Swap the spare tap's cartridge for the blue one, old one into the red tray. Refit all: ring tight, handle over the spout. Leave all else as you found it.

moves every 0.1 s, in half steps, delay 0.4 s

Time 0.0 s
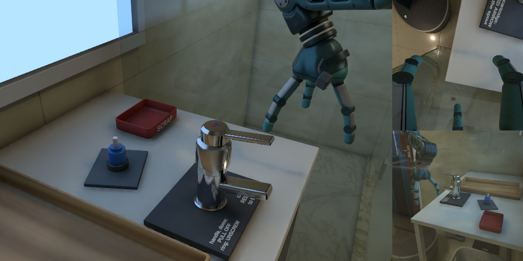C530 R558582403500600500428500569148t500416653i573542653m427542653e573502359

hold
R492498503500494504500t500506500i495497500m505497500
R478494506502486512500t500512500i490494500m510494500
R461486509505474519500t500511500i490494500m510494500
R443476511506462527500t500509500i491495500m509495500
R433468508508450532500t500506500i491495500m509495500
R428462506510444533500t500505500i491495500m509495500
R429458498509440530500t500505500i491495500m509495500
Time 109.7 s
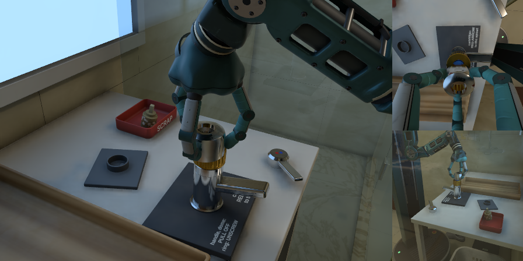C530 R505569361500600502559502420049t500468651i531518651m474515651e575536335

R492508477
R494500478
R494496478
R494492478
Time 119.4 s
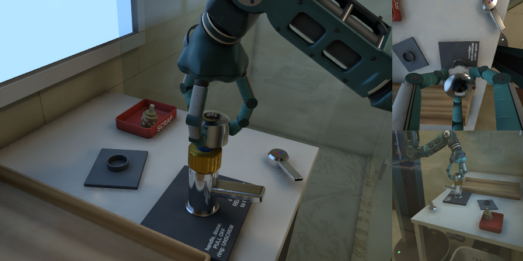C530 R507569370500600502559502419050t500471651i531518651m470517651e575536335

hold
hold
hold
R497498492504500500500
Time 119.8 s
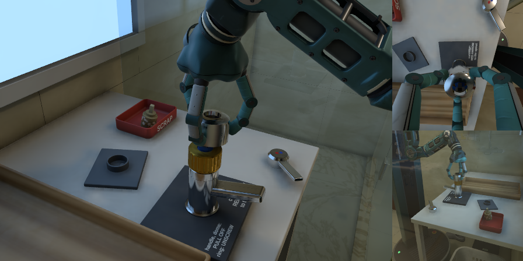C530 R507568370500600502559502419050t500471651i531518651m471517651e575536335

R493496480510500502500
R490496472511500505500
R491496475509500504500
R496498483506500502500
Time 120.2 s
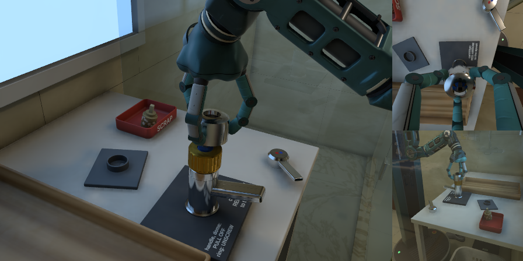C530 R507568370500600502559502419050t500471651i531518651m471517651e575536335

R499500493
hold
hold
hold
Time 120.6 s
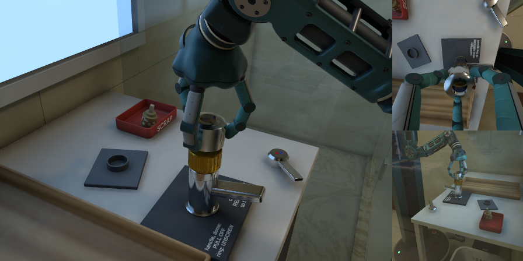C530 R505567366498599510559509419049t500470651i531518651m471517651e577536335

hold
R500504500498500495500
R498510499496500489500
R498512499495500491500
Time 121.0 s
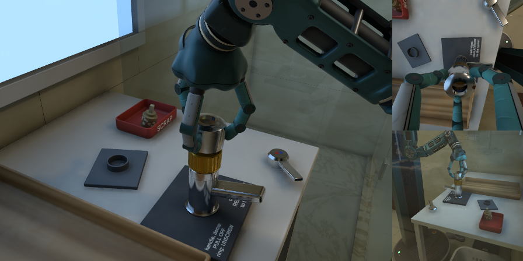C530 R505567365497599510559510419049t500470651i531518651m471517651e577536335

R498512499496500494500
R500514500
R500514500500500500500t500541474i450470459m550471459
R502510501
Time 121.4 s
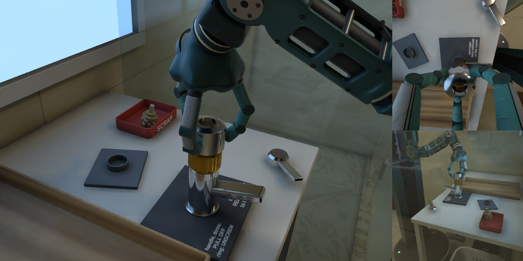C530 R505569365502600508559505419049t500470651i531518651m471517651e575536335

hold
R500500500
Ri450470459
R500502500i450469459
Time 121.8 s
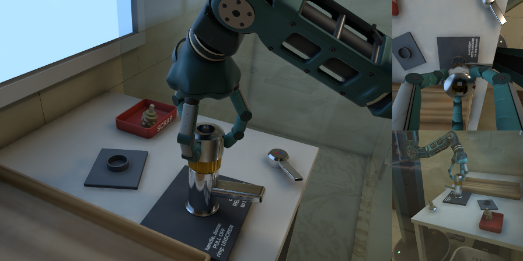C530 R505572365503600507559504419049t500470651i531518651m471517651e574536335

R500512500i450469459
R500524500i450469459
R500530500i450469459
R500530500i450469459
R500526500i450469459
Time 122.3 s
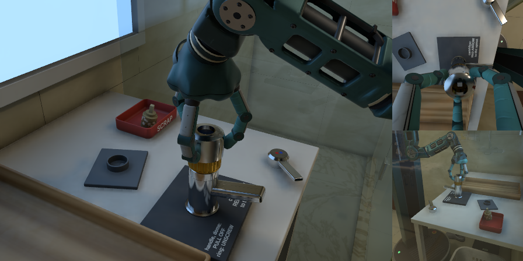C530 R505572365503600507559504419049t500470651i531518651m471517651e575536335

R500522500i450469459
R501528498i450469459
R500534500
hold
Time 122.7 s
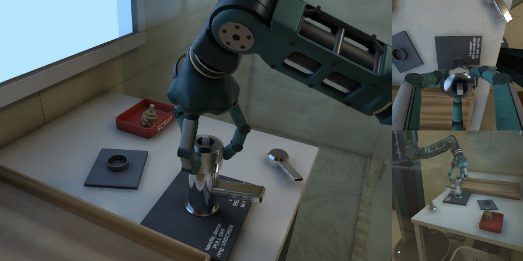C530 R505578365503600507559504419049t500471651i531518651m471517651e576536335

R500532500
hold
hold
R500522500
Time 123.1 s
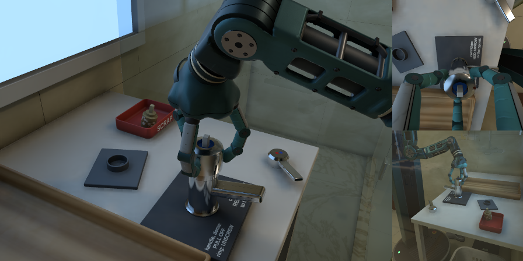C530 R505578365502600508559505419049t500471650i532518651m471517650e577536335

R500514500
R500508500
R500500500
R500498500
R500498500
R500496500
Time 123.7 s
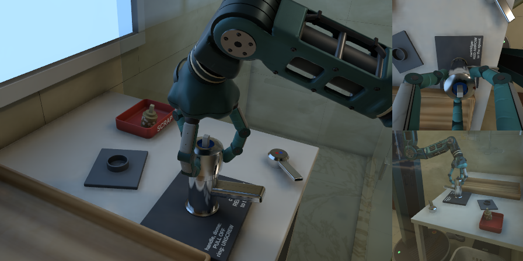C530 R505578365503600508559504419049t500471650i532518651m471517650e576536335

hold
hold
Rt500523490i469482485m530483485
Rt500499500i499500500m501500500
Ri501500500m499500500
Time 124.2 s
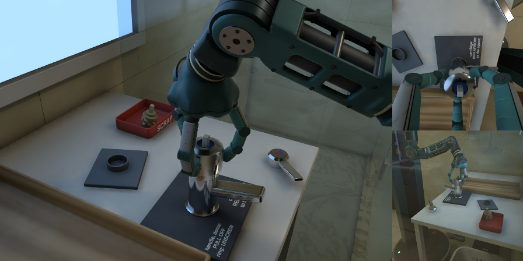C530 R505578365503600507559504419049t500471650i531518651m471517651e577536335

Rt500499500
Rt500499500i501500500m499500500
Rt500498500i501501500m499501500
Rt500491500i505503500m494503500
Rt500490501i506503500m493504501
Ri503502500m495503501
Ri500500501
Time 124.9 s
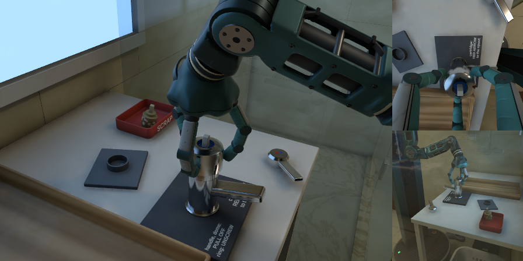C530 R505578365503600507559504419055t500468651i534520652m468518652e577536335

Ri499499500
hold
hold
hold
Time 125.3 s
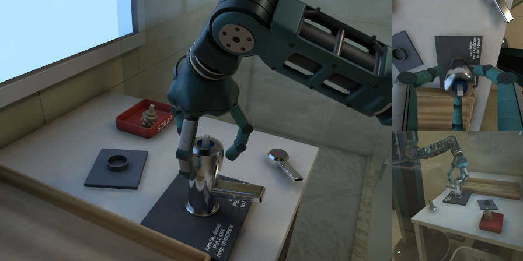C530 R505578365503600507559504419070t500457652i538522653m462522653e577536335

R500490500499502502500
R502474501498506504500
R502452501497510507500
R502434501495514511500
R507432505494518513500
R516446513496518509500
R533468529498518504500
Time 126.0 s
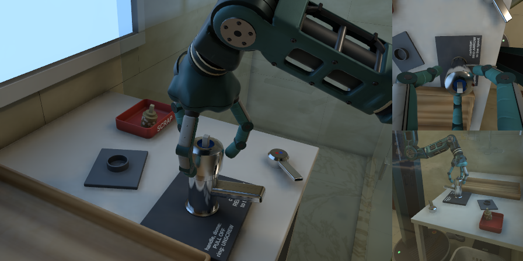C530 R505575365502600506557504418070t500457652i537522652m462522653e576536335

R552488546498518499500
R564506558499520497500
R571520563500524496500
R575528565500524496500
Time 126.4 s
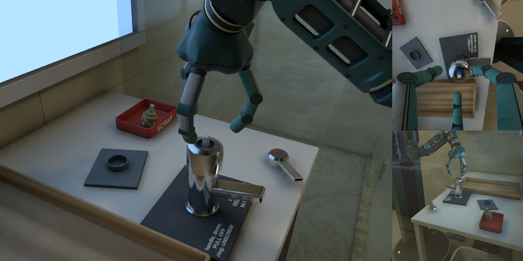C530 R507562366494600503547506412070t500457652i537522652m462522653e575536335

R575532565498524495500
R571536563498524495500
R569540562499524497500
R566550559499524497500
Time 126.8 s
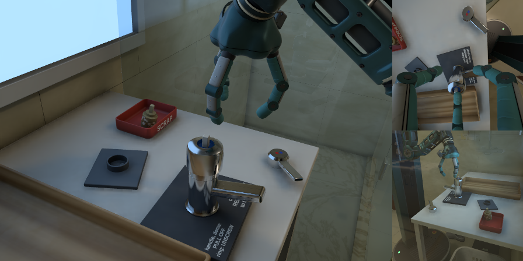C530 R519562378496600503533504406070t500457652i537522652m462522653e579536332

R560562552499526497500
R547572542499526497500
R531580529501526498500
R517572516503520499500
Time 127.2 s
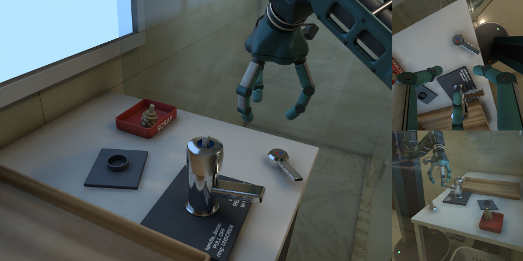C530 R535570391498600501515501401070t500457652i537522652m462522653e580536328

R506554507503514499500
R502532501501508498500
R500514500
hold
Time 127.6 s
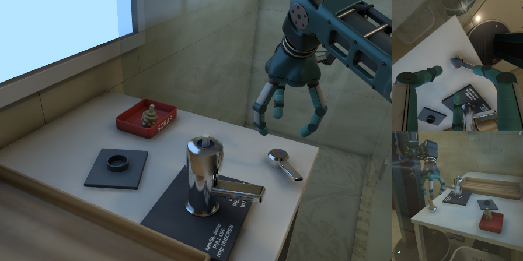C530 R545585400500600499496499400070t500457652i537522652m462522653e578536327

hold
hold
hold
R500514500t500504500i496498500m504497500
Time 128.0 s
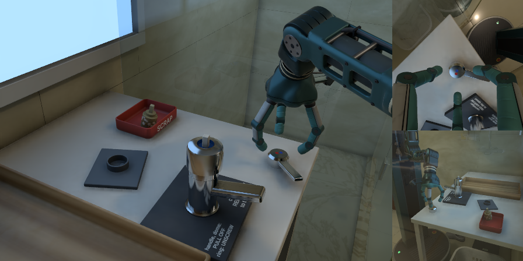C530 R546593401500600500489500401070t500457652i537522652m462522653e578536327

R499528502
R501538503t500504500i496498500m504497500
R500540504t500504500i494496499m506496499
R501534503t500517495i478487492m522487492
R502524501t500503500i495497499m505497499
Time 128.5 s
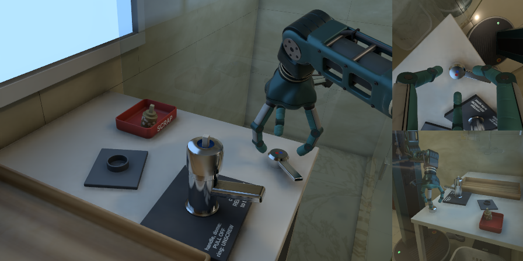C530 R546595401501600500490500401067t500459652i536521652m464521653e578536327

R500512500t500497501i504503501m496502501
Rt500491503i510506504m490506503
Rt500495501i507504502m493504502
hold
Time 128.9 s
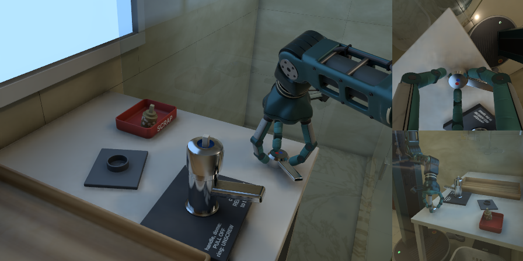C530 R546602402500600500489500401040t500470650i524514649m476514650e577536328

Rt500503500i497498500m503499500
R500500500t500505500i495497500m505497500
hold
Rt500505500i495497500m505497500
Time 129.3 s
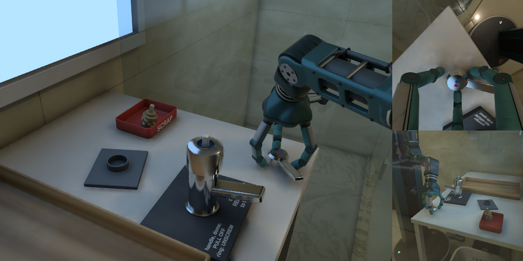C530 R546603402500600500489500401059t500462652i533519653m467519653e577536328

Rt500505500i495497500m505497500
Rt500505500i495497500m505497500
Rt500505500i495497500m505497500
Rt500501500i495497500m505497500
Ri498499499m501499499
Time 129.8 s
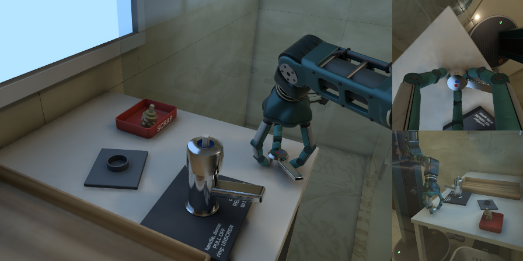C530 R546603402500600500489500401048t500467652i528516653m472516653e577536328

Rt500518492i478487488m522487488
Rt500535481i460477470m539477470
Rt500544469i452472452m548472452
R500496500i453473454m547473454
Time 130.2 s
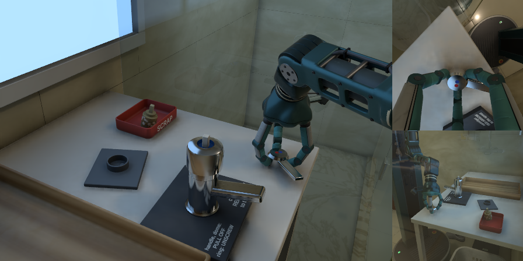C530 R546603402500600500489500401039t500471653i524514653m477513653e577536328

R500480500t500543471
R500460500i454473455m546473455
R500432500
R497412497500498500500
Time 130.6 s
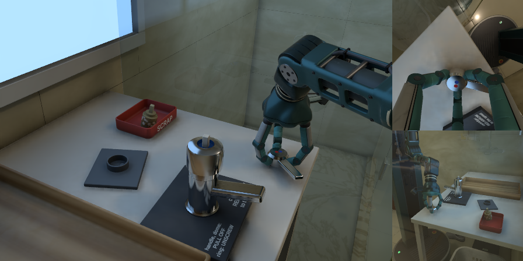C530 R546603402500600500489500401034t500473652i521512651m479512651e577536328

R485402485500490500500
R474404474500482500500
R461420464498472499500
R452438455498466499500
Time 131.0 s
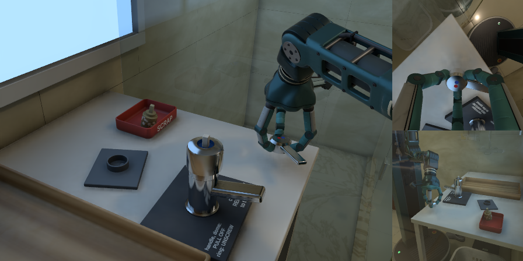C530 R546592402500600500490500401034t500473651i521512651m479512651e577536327

R448456454498462499500
R446468453497462501500
R446476453499462502500
R447478451499462502500
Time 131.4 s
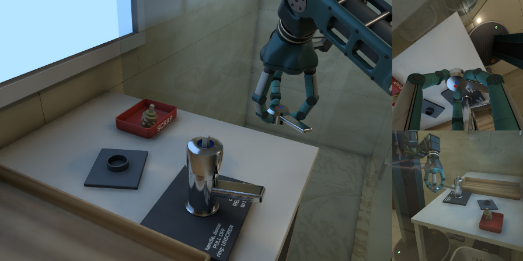C530 R540574396501600501505501400034t500473651i521512651m479512651e579536327

R449478452498462499500
R449480452498464499500
R447484451499464502500
R445486450499462502500
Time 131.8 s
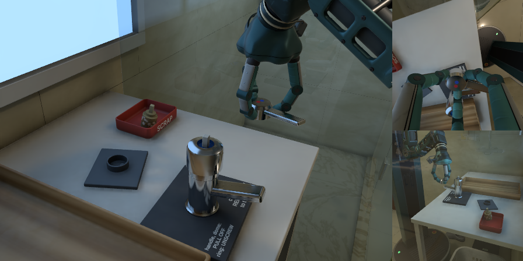C530 R529567386500600501533501406034t500473651i521512651m479512651e580536329

R447488451498462499500
R448492454498464499500
R456496461499470502500i454472455m546472455
R469498471499478502500i454472455m546472455
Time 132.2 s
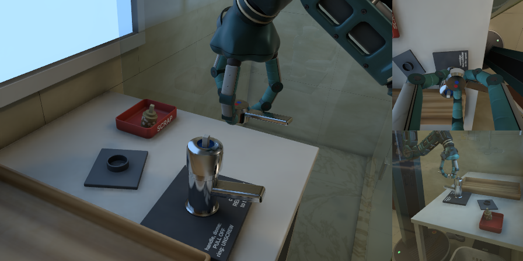C530 R517563375500600501558501418034t500473651i521512651m479512651e579536332

R485498485i454472455m545472455
R495498496i455472455m545472455
Ri455472455m545472455
Ri455472455m545472455
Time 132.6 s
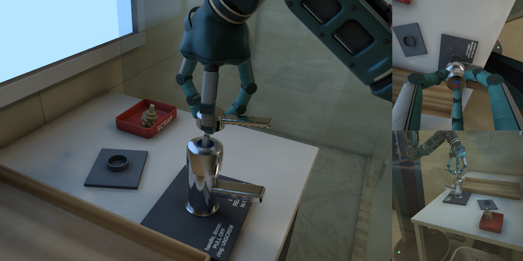C530 R507562366500600501576500435034t500473651i521512651m479512651e575536335

R500500500i455472455m545472455
R500500500500498500500i455472455m545472455
Ri455472455m545472455
Ri455472455m545472455
Ri455472455m545472455
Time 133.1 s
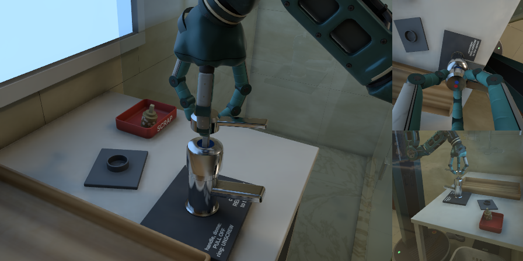C530 R506562365500600500577500437034t500473651i521512651m479512651e574536335

R503508499i455472455m545472455
R505518498i455472455m545472455
R503520499i455472455m545472455
R500518500i455472455m545471455
Ri455472455m545471455
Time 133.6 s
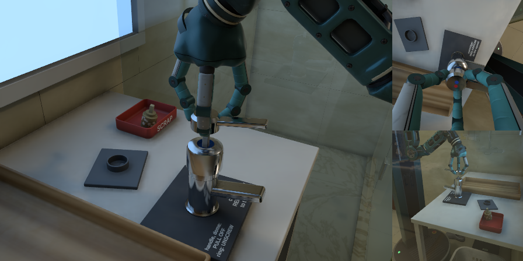C530 R506562365500600500578500437034t500473651i521512651m479512651e574536335

Ri455472455m545471455
R500500500i455472455m545471455
Ri455472455m545471455
Ri455472455m545471455
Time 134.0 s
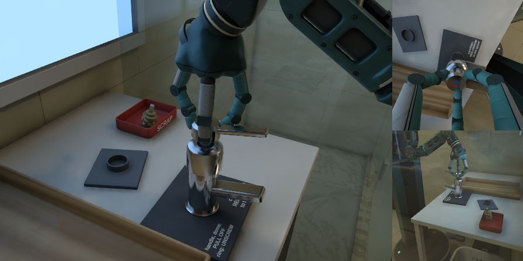C530 R506566364500600500578500437034t500473651i521512651m479512651e577536334

R502508501i455472456m545471455
R500518500i455471456m545471455
R500522500i455471456m545471455
R500520500i455471456m545471455
R502524501i455471456m545471455
